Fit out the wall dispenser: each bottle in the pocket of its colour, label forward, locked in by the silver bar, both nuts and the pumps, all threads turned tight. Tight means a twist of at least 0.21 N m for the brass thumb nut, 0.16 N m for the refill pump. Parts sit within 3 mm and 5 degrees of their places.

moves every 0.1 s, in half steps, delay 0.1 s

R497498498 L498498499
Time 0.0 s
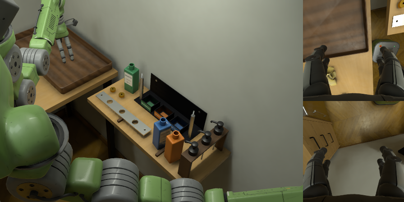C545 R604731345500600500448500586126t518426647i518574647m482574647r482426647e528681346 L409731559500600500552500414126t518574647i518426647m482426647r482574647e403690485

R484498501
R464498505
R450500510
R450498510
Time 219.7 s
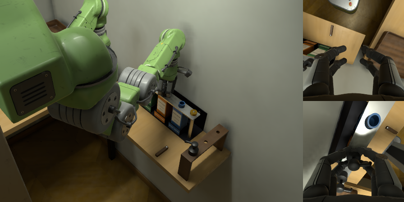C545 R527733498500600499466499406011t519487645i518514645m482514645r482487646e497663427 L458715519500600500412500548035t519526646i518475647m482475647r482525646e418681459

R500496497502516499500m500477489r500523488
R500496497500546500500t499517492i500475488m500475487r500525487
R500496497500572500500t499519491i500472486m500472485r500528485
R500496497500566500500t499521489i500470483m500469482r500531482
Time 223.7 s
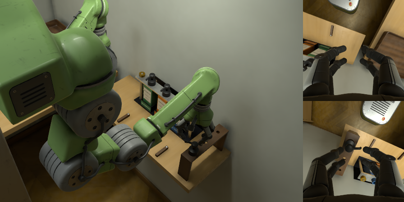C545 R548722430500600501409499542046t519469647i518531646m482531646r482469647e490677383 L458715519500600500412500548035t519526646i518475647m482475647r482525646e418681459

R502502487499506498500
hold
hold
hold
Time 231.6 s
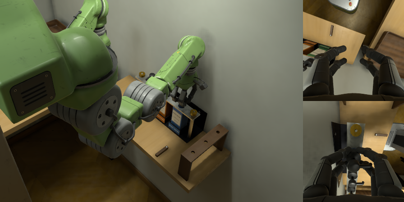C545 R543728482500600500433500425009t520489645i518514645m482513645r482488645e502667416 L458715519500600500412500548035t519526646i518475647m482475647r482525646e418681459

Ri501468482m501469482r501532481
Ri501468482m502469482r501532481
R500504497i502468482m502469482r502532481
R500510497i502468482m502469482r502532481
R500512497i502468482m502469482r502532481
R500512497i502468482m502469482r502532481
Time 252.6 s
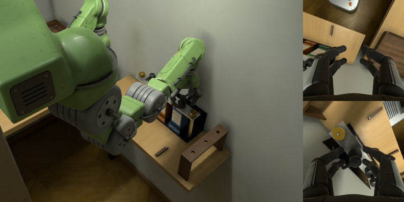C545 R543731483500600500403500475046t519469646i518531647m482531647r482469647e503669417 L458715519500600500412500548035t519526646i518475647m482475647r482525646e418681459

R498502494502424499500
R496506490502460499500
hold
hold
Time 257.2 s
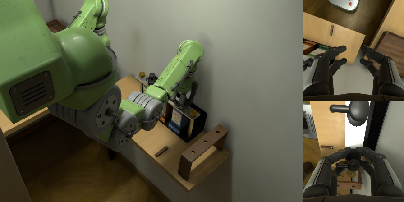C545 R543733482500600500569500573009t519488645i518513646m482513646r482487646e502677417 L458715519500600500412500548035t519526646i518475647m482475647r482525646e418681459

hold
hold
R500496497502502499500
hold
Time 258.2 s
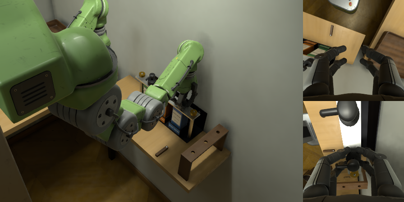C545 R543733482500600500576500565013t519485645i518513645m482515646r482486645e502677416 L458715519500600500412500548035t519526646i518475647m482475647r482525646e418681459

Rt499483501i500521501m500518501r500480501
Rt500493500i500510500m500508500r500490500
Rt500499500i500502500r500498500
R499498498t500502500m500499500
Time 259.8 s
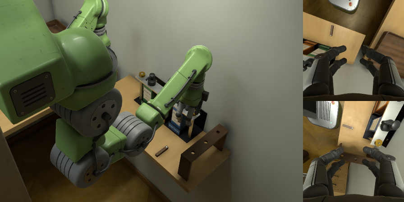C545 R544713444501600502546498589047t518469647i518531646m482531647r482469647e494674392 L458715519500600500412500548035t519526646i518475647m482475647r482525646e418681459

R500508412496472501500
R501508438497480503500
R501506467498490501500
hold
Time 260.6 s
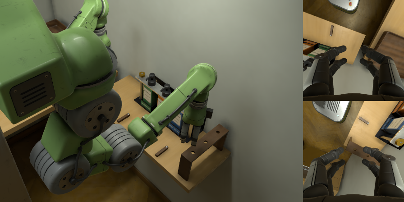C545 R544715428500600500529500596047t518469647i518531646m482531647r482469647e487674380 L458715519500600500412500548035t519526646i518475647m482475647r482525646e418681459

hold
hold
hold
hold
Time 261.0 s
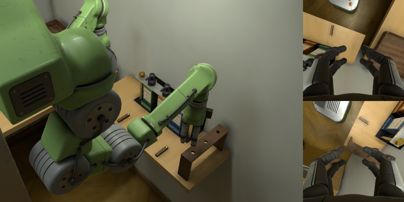C545 R544715428500600500529500596047t518469647i518531646m482531647r482469646e487674380 L458715519500600500412500548035t519526646i518475647m482475647r482525646e418681459

hold
hold
hold
hold
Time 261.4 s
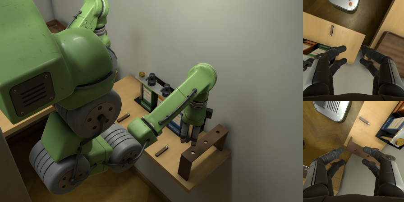C545 R544715428500600500529500596047t518469647i518531646m482531647r482469647e487674380 L458715519500600500412500548035t519526646i518475647m482475647r482525646e418681459

hold
hold
hold
hold
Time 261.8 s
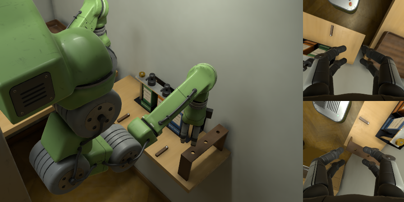C545 R544715428500600500529500596047t518469647i518531646m482531647r482469646e487674380 L458715519500600500412500548035t519526646i518475647m482475647r482525646e418681459

done
